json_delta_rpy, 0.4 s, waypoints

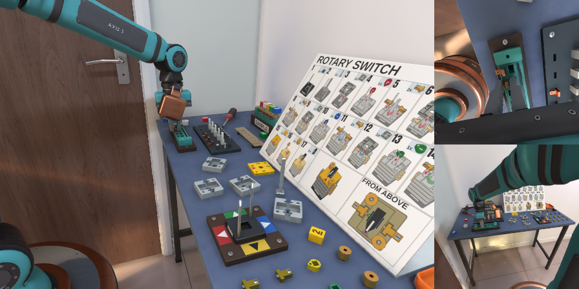R 504 319 820, 0 0 -100, 99 12 0, 14. Camera 487 -517 1119, 17 90 -40, 98 -19 0

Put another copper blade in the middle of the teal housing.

{"arm": {"position": {"x": 37.4, "y": -14.4, "z": 18.1}, "rotation": {"roll": 0.0, "pitch": 0.0, "yaw": 0.1}}}
